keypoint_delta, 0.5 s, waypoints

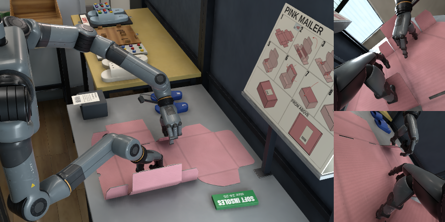R -49 1038 1153, 11 99 -5, 62 -3 78, 73, tips 17 -15 120, 29 103 124, 6 44 75, -13 40 67. L 20 1001 1311, 6 99 -16, -39 17 91, 33, tips 17 -12 110, 27 -79 112, 6 -44 75, -13 -40 67. Base. Camera 1053, 1 55 84, 100 -1 0

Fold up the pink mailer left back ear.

R499516498507499510489502486t505508502i499486503m500500500r500500500 L460487515501499496498500504t501500499i500500500m500500500r500500500 B500500500
